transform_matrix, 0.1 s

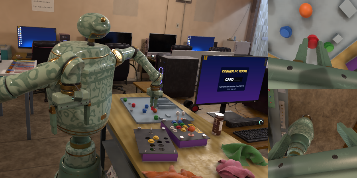R 274 -435 1111, 0 1 -100, -40 -92 -1, 110. L 290 443 919, 0 0 -100, 91 -41 0, 21. Base. Camera 742 -1028 1463, -37 89 -27, 91 40 7
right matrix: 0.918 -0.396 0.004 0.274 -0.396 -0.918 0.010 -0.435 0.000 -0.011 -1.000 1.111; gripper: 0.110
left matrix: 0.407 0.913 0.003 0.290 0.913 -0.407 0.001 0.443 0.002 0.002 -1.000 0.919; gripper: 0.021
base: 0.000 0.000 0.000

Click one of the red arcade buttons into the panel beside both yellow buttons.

right matrix: 0.918 -0.396 0.004 0.274 -0.396 -0.918 0.010 -0.436 0.000 -0.011 -1.000 1.110
left matrix: 0.439 0.899 0.003 0.298 0.899 -0.439 0.001 0.424 0.002 0.002 -1.000 0.964; gripper: 0.000
